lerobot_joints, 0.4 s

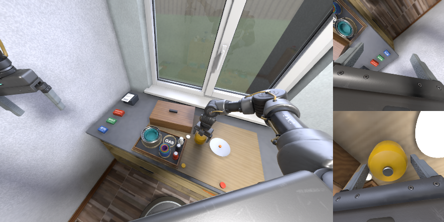R joints 75 42 -114 86 -55 -9 8, 494 -358 55, 0 0 -100, -81 -59 0, 98. L joints 146 37 -130 108 -76 39 150, 469 330 521, 0 0 -100, 0 100 0, 110. Torso joints 840. Base. Camera 129 -18 777, 68 -15 -72, -22 -98 0
{"right_j1.pos": 75.2, "right_j2.pos": 41.8, "right_j3.pos": -114.5, "right_j4.pos": 86.1, "right_j5.pos": -55.0, "right_j6.pos": -8.6, "right_j7.pos": 7.9, "right_grip.pos": 89, "left_j1.pos": 145.8, "left_j2.pos": 37.5, "left_j3.pos": -130.3, "left_j4.pos": 108.5, "left_j5.pos": -75.9, "left_j6.pos": 39.0, "left_j7.pos": 150.3, "left_grip.pos": 100, "t1.pos": 840.5, "forward.pos": 0.0, "left.pos": 0.0, "turn_left.pos": 0.0}

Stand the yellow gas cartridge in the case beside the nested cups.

{"right_j1.pos": 74.7, "right_j2.pos": 41.4, "right_j3.pos": -114.5, "right_j4.pos": 85.1, "right_j5.pos": -54.6, "right_j6.pos": -8.4, "right_j7.pos": 7.4, "right_grip.pos": 66, "left_j1.pos": 145.7, "left_j2.pos": 37.4, "left_j3.pos": -130.4, "left_j4.pos": 108.3, "left_j5.pos": -75.9, "left_j6.pos": 39.0, "left_j7.pos": 150.2, "left_grip.pos": 100, "t1.pos": 840.4, "forward.pos": 0.0, "left.pos": 0.0, "turn_left.pos": 0.0}
